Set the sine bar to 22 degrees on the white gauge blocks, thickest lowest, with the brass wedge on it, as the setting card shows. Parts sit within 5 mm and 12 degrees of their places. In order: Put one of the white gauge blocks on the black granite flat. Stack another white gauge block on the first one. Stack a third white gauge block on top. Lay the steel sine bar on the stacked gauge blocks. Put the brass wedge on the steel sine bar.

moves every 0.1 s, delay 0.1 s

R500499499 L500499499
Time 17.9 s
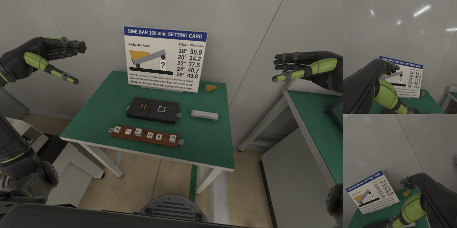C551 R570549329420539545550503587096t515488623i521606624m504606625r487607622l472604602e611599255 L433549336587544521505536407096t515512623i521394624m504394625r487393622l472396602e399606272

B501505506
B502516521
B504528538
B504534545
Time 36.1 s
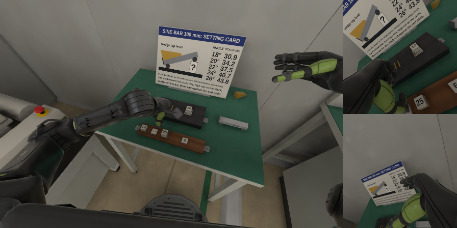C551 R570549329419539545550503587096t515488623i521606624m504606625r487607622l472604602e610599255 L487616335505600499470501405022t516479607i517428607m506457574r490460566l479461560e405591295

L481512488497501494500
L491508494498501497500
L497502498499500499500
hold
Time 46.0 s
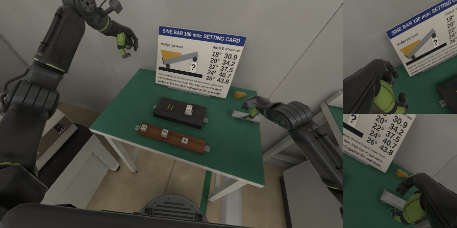C551 R582614345486596524530481593040t515520624i524574625m506574625r490540566l478539560e614598246 L456571387523597491469498405022t516479607i517427607m506457574r490460566l478461560e409562309

R512501506
hold
hold
hold
hold
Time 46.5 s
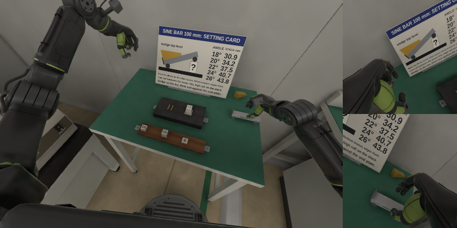C551 R587615348486596524530480593040t515520624i524574625m506574625r490540566l478539560e615597245 L456571386523597491469498405022t516479607i517427607m506457574r490460566l478461560e409562309

hold
hold
R499500499
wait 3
R500505500501499500500
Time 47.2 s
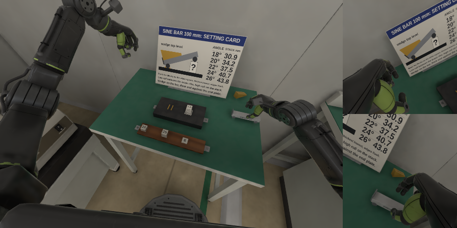C551 R586615348486596525530480593040t515520624i524574625m506574625r490540566l478539560e615597245 L456571387523597491469498405022t516479607i517427607m506457574r490460566l478461560e409562309

R500512500
R500515500
R500514500t500504500i500495500m500495500
R499512499
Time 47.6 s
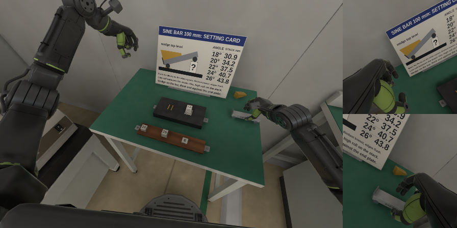C551 R587621348486596525529480594040t515520624i524574625m506574625r490540566l478539560e614598244 L456571387523597491469498405022t516479607i517427607m506457574r490460566l478461560e409562309

R499508499t500504500i500495500m500495500
R500504499t500503500i500495500m500495500
Rt500503500i500495500m500495500
Rt500503500i500495500m500495500
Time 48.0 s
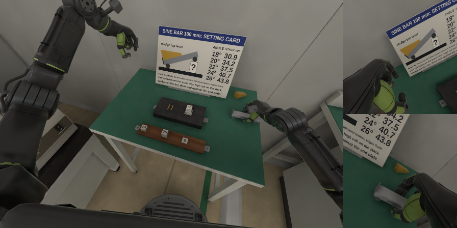C551 R587624348486596525529480593028t515525624i524567625m506567625r490540566l478539560e614600243 L456571387523597491469498405022t516479607i517427607m506457574r490460566l478461560e409562309

R500499499500500501500t500503501i500501500m500500499
Rt500503501i500501500m500501500
Rt499500500i500498500m500499500
Rt501511496i499491498m500492498r500500499l501500499
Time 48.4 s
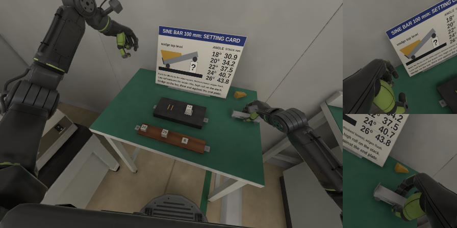C551 R587624348485596525529480594025t516527625i524567626m506566625r490540566l478539560e614600243 L456571386523597491469498405022t516479607i517427607m506457574r490460566l478461560e409562309

Rt502524491i498486496m499486495r500500497l501500497
R499499499t503532487i498482494m499483493
Rm499485493r500500497l501500497
R499497499m499484493r500500497
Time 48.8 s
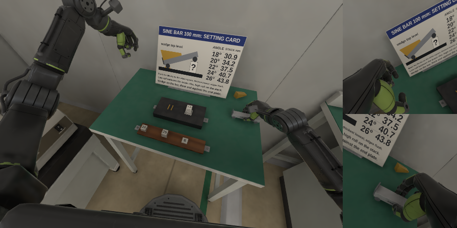C551 R587624348485596525529480594020t515529624i524564625m506563625r490540563l479539557e614600243 L456571386523597491469498405022t516479607i517427607m506457574r490460566l478461560e409562309

R499490499i497483494r500500497l500500498
R499479499r500500497l500500498
R496464500501500499500
R490453500500500498500t504532486r500501497l500501498
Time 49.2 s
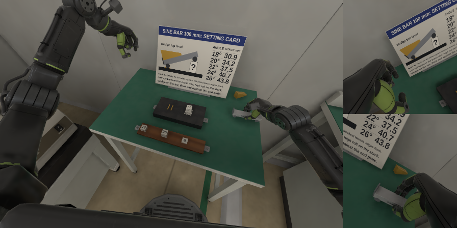C551 R586619348485596525529480594020t515529624i524563625m506563625r490540560l479539554e614599243 L456571386523597491469498405022t516479607i517427607m506457574r490460566l478461560e409562309

R478452502499500497500
R465458503499500496500
R453471504498500494500r500501499l500501498
R446481505498500493500
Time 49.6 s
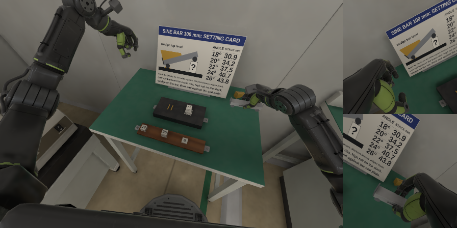C551 R575602349490597524529480594020t515529624i524563625m506563625r490541558l479540552e612596255 L456571386523597491469498405022t516479607i517427607m506457574r490460566l478461560e409562309

R443490506498500493500
R443495505498500493500r499501499l500501500
R443497505498500493500e459498540
R443497505498500492500e457495538
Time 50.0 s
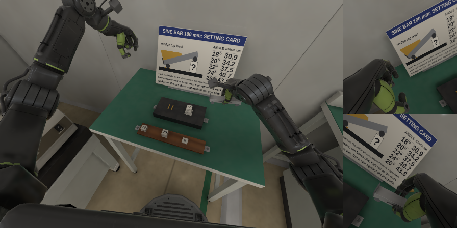C551 R552599352501598520527480594020t515529624i524563625m506563625r490542557l478542551e597598274 L456571386523597491469498405022t516479607i517427607m506457574r490460566l478461560e409562309

R444497505498500492500e453493535
R443498505498500493500e451492531
R444499505498501493500e450490527
R445502505498501493500e449490522
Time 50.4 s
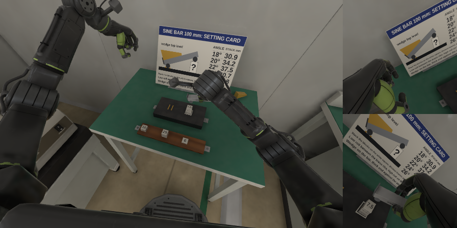C551 R528599354512598517525480595020t515529624i524563625m506563625r490542556l478542551e578595289 L456571386523597491469498405022t516479607i517427607m506457574r490460566l478461560e409562308

R450507504498500494500e453492514
R457513503498500495500e461495507
R473518501499500497500
R489519500
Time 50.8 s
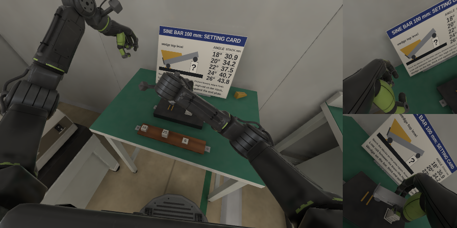C551 R508605356521597513524481595020t515529624i524563625m506563625r490542556l478542551e558592296 L456571386523597491469498405022t516479607i517427607m506457574r490460566l478461560e410562308

R499511499
hold
hold
R500497499
